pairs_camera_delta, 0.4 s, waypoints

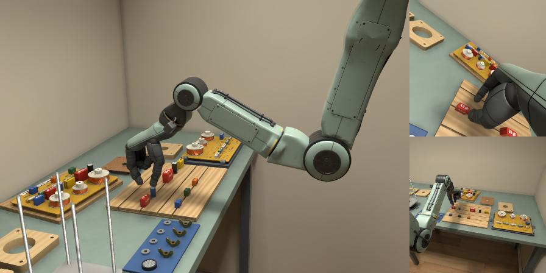R -152 111 1048, 1 95 31, -93 -10 34, 8, tips 20 37 149, 21 75 150, 8 53 90, -13 48 80. Camera 503, -1 -95 -30

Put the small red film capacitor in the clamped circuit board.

position x=-4 y=+35 z=-1 rotation rx=+0.0 ry=+0.5 rz=+0.2 grip=+1 thumb thumb_x=+0 thumb_y=+0 thumb_z=+0 index index_x=+0 index_y=+1 index_z=+0 middle middle_x=+0 middle_y=+0 middle_z=+0 ring ring_x=+0 ring_y=+0 ring_z=-1
